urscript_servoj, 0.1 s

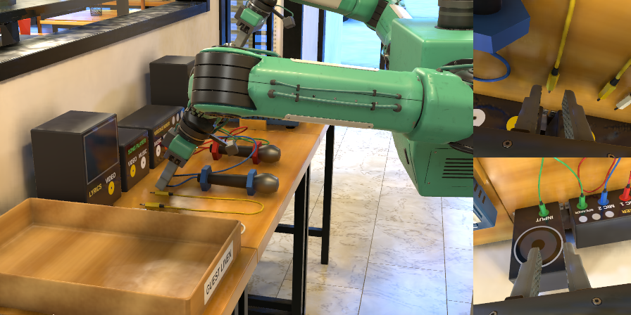R joints 3 98 19 120 87 -83 45, 499 -487 254, 48 -10 -87, 21 98 1, 25. L joints 99 9 -109 95 -115 67 -92, 631 -67 36, 50 -6 -86, 12 99 0, 25. Torso joints 449. Base. Camera 397 1293 541, 5 -95 -31, -100 -5 0
servoj([0.0490, 1.7056, 0.3261, 2.0968, 1.5221, -1.4441, 0.7788]) # right
rq_move(196) # right
servoj([1.7225, 0.1585, -1.9073, 1.6616, -2.0055, 1.1739, -1.6023]) # left
rq_move(197) # left
set_torso([0.449])
set_base([0.000, 0.000, 0.0000])

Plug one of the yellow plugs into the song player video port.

servoj([1.7164, 0.1567, -1.9110, 1.6589, -2.0118, 1.1704, -1.5995]) # left
set_base([0.000, 0.000, -0.0003])
